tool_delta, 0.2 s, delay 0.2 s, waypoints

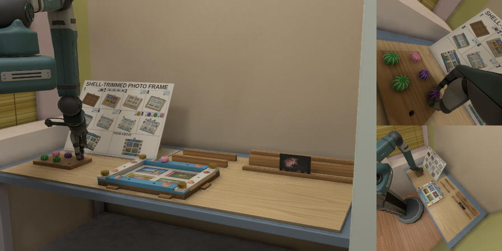R -408 421 1598, 2 100 0, 5 0 100, 12, tips 15 26 124, 15 64 125, 6 43 70. Base. Camera 1259, 0 19 98, 100 1 0

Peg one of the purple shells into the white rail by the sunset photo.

R500500500500500501488t501517495i502484495m500500498 B500500500
